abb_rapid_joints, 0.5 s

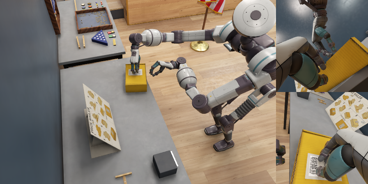R joints 84 47 -36 82 89 -82 -34, 811 -323 109, -9 8 -99, 55 83 2, 19, tips 21 41 154, 30 76 154, 5 84 158. L joints 84 -3 -89 95 -39 -101 72, 688 -282 72, 79 19 -58, -60 11 -79, 14, tips 22 -41 153, 29 -75 154, 6 -75 154. Torso joints 378. Base. Camera 1151 1022 1303, -17 -67 -72, -96 27 -2
T_ROB_R: MoveAbsJ [84.4,47.2,-36.1,81.5,88.7,-81.6,-33.9], vmax, fine, tool0;
T_ROB_R: g_MoveTo 18.7;
T_ROB_R: Set_thumb [21.1,40.5,153.5];
T_ROB_R: Set_index [29.6,75.6,154.2];
T_ROB_R: Set_middle [4.7,83.7,157.7];
T_ROB_L: MoveAbsJ [84.0,-3.1,-89.4,95.3,-39.0,-101.4,72.4], vmax, fine, tool0;
T_ROB_L: g_MoveTo 14.0;
T_ROB_L: Set_thumb [21.6,-40.6,153.0];
T_ROB_L: Set_index [29.4,-74.8,154.4];
T_ROB_L: Set_middle [6.1,-75.2,154.2];
Set_torso [377.5];
Set_base [0.0,0.0,0.0];

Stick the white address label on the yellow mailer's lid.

T_ROB_R: MoveAbsJ [81.9,49.0,-35.7,85.6,89.5,-81.4,-31.8], vmax, fine, tool0;
T_ROB_R: g_MoveTo 17.3;
T_ROB_R: Set_thumb [21.4,39.9,153.5];
T_ROB_R: Set_middle [6.5,80.3,157.2];
T_ROB_L: MoveAbsJ [82.0,-3.0,-89.5,92.8,-40.8,-99.1,73.9], vmax, fine, tool0;
T_ROB_L: g_MoveTo 14.2;
T_ROB_L: Set_thumb [21.3,-40.1,153.0];
T_ROB_L: Set_index [29.3,-74.1,154.1];
T_ROB_L: Set_middle [6.1,-75.3,154.1];
Set_base [0.1,0.0,0.0];
